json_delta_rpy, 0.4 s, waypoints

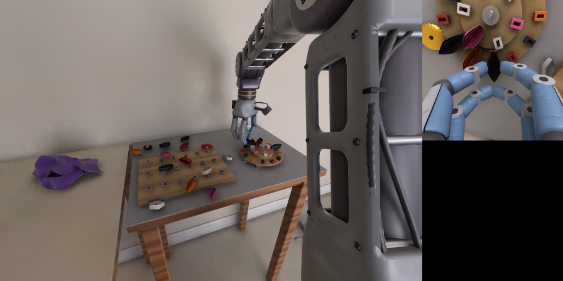R 830 -141 52, 0 0 -100, -50 86 0, 12, tips 19 -12 146, 18 16 147, -18 5 143, -18 -6 143. Base. Head -19 28. Camera 327 160 344, 83 -29 -47, -33 -94 0

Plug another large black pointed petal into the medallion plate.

{"arm": {"position": {"x": 3.8, "y": -0.3, "z": -6.2}, "rotation": {"roll": 0.2, "pitch": 0.5, "yaw": -1.5}, "grip": 0.00, "thumb": {"thumb_x": 0.0, "thumb_y": 22.7, "thumb_z": -11.4}, "index": {"index_x": 0.0, "index_y": -33.0, "index_z": -17.0}, "middle": {"middle_x": 0.0, "middle_y": -21.1, "middle_z": -12.1}, "ring": {"ring_x": 0.0, "ring_y": 21.4, "ring_z": -12.5}}}
